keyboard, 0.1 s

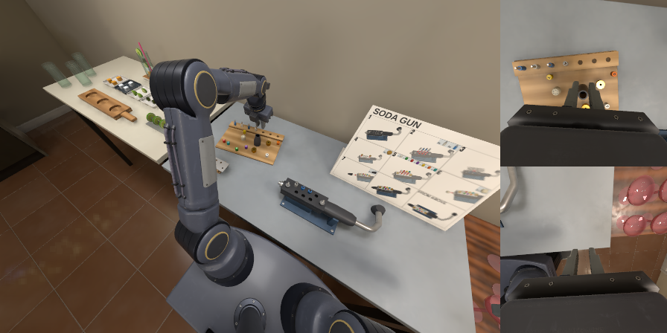R 512 438 -49, 0 100 0, 84 0 -54, 20. L 48 508 599, 16 96 24, 84 0 -54, 19. Base. Head 33 54. Camera 620, 0 81 58, 100 0 0

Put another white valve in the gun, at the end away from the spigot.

L> a6 f9 w17
